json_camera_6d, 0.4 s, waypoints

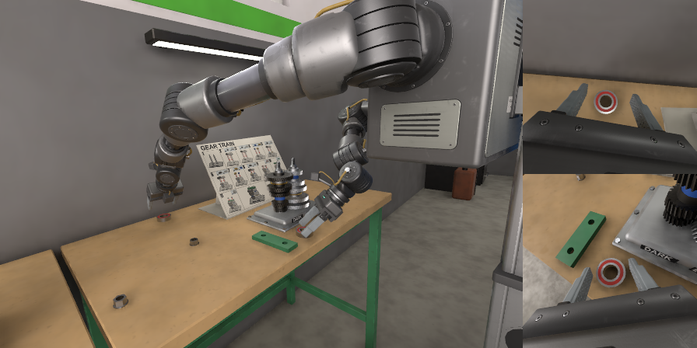R 131 160 787, -66 72 21, 6 -22 97, 65. L -367 109 966, -38 59 71, 80 -18 57, 76. Base. Camera 358, -6 -97 -22
{"right": {"position": [0.131, 0.160, 0.787], "rotation": [-0.746, -0.657, -0.107, 0.058, -0.224, 0.973], "gripper": 0.065}, "left": {"position": [-0.367, 0.109, 0.966], "rotation": [-0.464, -0.788, 0.405, 0.801, -0.177, 0.572], "gripper": 0.076}, "base": [0.000, 0.000, 0.000]}

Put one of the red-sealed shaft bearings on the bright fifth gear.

{"right": {"position": [0.132, 0.166, 0.788], "rotation": [-0.746, -0.658, -0.107, 0.057, -0.223, 0.973], "gripper": 0.065}, "left": {"position": [-0.367, 0.109, 0.966], "rotation": [-0.464, -0.788, 0.404, 0.801, -0.177, 0.572], "gripper": 0.076}, "base": [0.000, 0.000, 0.000]}
